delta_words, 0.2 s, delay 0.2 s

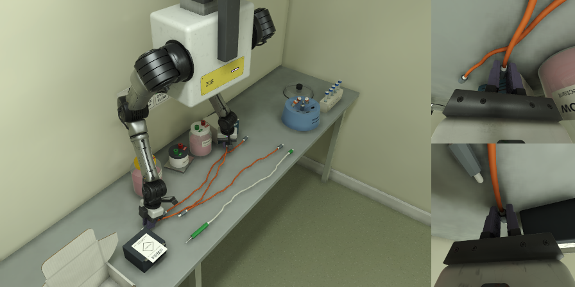R -264 1251 1022, -19 97 -17, 66 0 -75, 15. L 65 1248 1534, 0 99 17, -100 -1 5, 15. Base. Camera 2086, 0 63 78, 100 -1 0

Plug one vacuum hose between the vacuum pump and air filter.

R right 13 up 42 near 6 tipaway 6 ccw 9 tipright 3 close 15 L right 18 up 42 near 19 tipnear 5 cw 14 tipleft 3 close 15 B500500500
